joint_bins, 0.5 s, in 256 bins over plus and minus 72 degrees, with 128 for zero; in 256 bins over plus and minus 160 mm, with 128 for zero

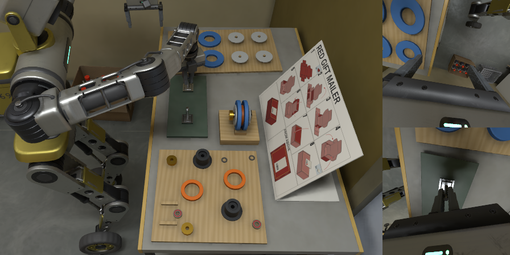R joints 97 -11 -110 61 -73 75 -37, 460 104 61, 0 0 -100, 96 26 0, 10. L joints 135 85 -128 125 -83 94 -53, 323 351 142, 0 0 -100, -100 5 0, 110. Torso joints 414. Base. Camera 364 -737 909, 8 59 -80, 99 -12 0

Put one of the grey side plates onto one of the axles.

129 128 129 128 129 129 128 54 128 128 128 128 128 128 128 255 128 128 128 128
